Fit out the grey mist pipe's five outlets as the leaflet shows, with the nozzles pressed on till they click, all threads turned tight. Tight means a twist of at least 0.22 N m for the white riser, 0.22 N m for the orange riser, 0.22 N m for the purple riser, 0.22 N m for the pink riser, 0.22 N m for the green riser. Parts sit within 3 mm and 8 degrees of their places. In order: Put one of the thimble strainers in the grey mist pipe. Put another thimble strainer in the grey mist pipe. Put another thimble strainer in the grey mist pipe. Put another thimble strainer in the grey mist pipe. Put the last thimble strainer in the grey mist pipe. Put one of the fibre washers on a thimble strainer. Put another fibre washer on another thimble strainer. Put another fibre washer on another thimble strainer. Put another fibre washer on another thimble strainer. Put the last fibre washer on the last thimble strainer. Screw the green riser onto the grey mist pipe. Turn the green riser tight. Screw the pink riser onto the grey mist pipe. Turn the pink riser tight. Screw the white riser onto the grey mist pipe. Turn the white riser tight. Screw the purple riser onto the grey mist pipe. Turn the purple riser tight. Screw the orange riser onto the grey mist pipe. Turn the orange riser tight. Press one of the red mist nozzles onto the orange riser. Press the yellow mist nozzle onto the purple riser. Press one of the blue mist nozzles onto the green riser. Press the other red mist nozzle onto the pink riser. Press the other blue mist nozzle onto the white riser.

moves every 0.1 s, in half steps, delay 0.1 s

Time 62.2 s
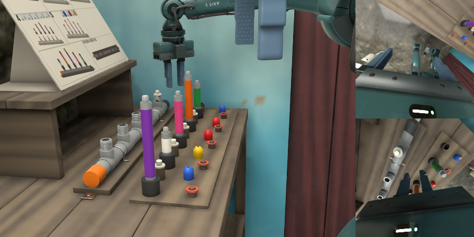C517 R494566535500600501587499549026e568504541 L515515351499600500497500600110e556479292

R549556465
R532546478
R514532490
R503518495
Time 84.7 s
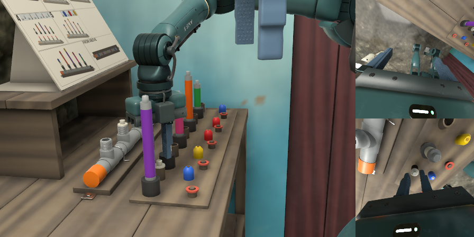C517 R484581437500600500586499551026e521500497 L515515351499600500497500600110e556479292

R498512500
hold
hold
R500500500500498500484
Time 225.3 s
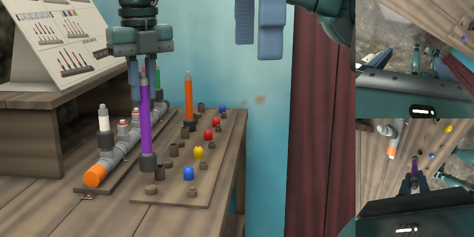C517 R478547428500600500590500543019e521490490 L515515351499600500497500600110e556479292

R486464576500466500500
R487470573502466500500
R489472571502466500500
R488472569500466500500
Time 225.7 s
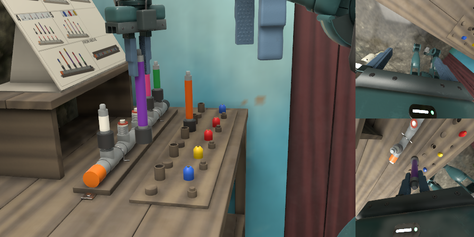C517 R475538447501600500574499567019e526488501 L515515351499600500497500600110e556479292

R488476567500464500500
R487478565500464500500
R488476567500466500500
R488476569500466500500
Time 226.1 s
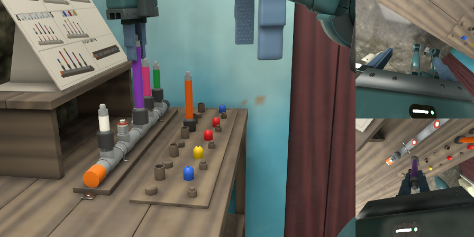C517 R473532462501600500554500584019e530488508 L515515351499600500497500600110e556479292

R488478569502466500500
R487478571502466500500
R486480578500466502500e515494519
R486486584500466502500e517496520
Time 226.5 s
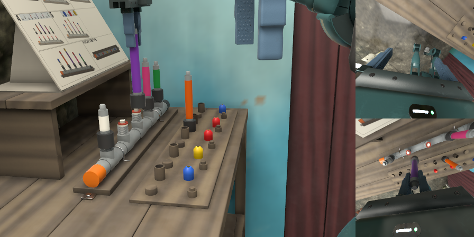C517 R470528478501600500530500595019e533488513 L515515351499600500497500600110e556479292

R486502582500468500500
R487520573500474500500
R492534549502482500500
R496536524502490500500
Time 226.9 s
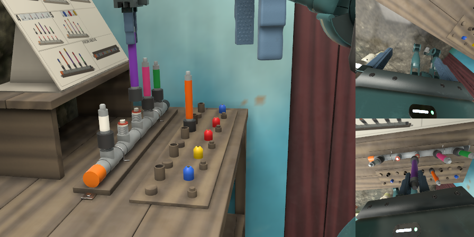C517 R467529495501600500509500600019e536489517 L515515351499600500497500600110e556479292

R498526509500494500500
R499514502
R500506498
hold
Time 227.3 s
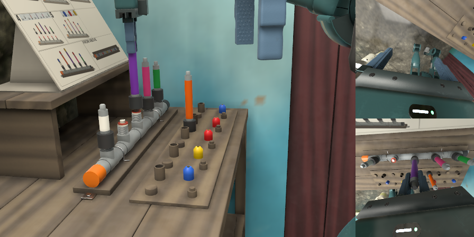C517 R467534497501600500505500600019e537492519 L515515351499600500497500600110e556479292

hold
R500500500
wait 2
R500504500
R500506500
R500506500
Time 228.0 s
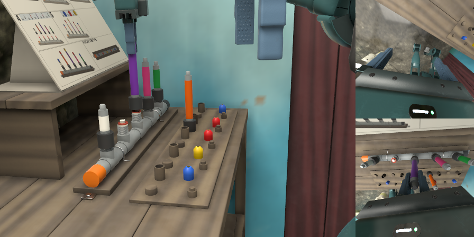C517 R467535496501600500505500600019e537492519 L515515351499600500497500600110e556479292

R500506500
R500508500
R500508500
R500508500
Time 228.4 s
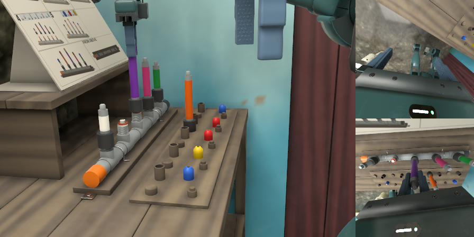C517 R467536496501600500505500600019e537493519 L515515351499600500497500600110e556479292

R500508500
R500512500
R500514500
R500512500
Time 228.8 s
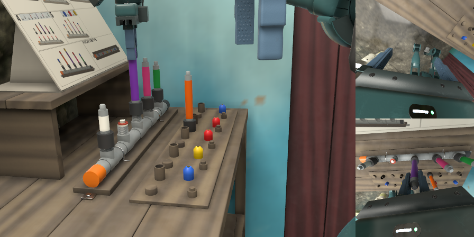C517 R467539496501600500505500600019e537494519 L515515351499600500497500600110e556479292

R500508500
R500504500
hold
hold
R500504500500546502500
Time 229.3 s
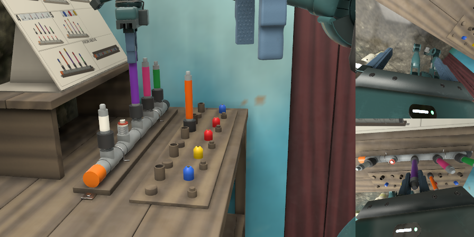C517 R467540496501600500505500600019e537495520 L515515351499600500497500600110e556479292

R500504500500590502500
R500504500500604500500e502492500
R500504500500606500500
R500504500500608500500
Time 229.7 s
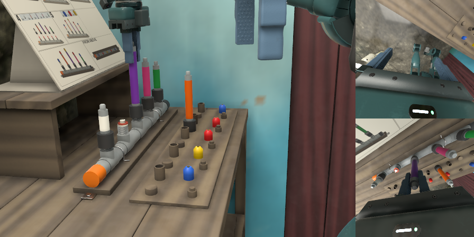C517 R467540496501600500546499589019e537494520 L515515351499600500497500600110e556479292

R500504500500608500500
R500504500500606500500
R500504498500606500500
R500504498500606500500e500492498
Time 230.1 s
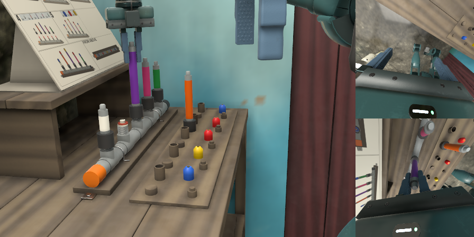C517 R467540496501600500598499519019e537493519 L515515351499600500497500600110e556479292

R500504500500606500500
R500504500500606500500
R500504500500608500500
R500504500500606500500
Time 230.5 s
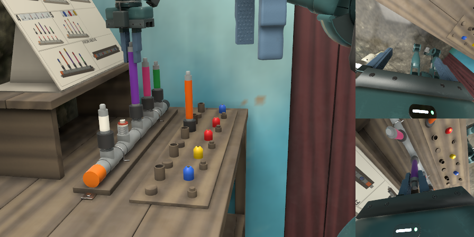C517 R467540496501600500582500443019e537492519 L515515351499600500497500600110e556479292

R498504500500606500500
R498504500500606500500e501490498
R500504500500606500500
R500504500500606500500
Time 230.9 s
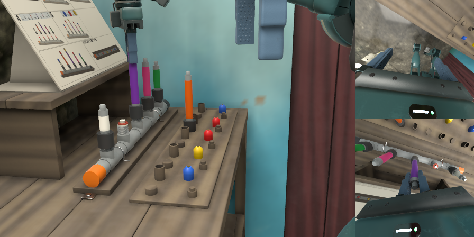C517 R466540496501600500516500401019e537491519 L515515351499600500497500600110e556479292

R500504500500606500500
R500504500500606500500
R500504500500606500500
R500504500500606500500e501490498
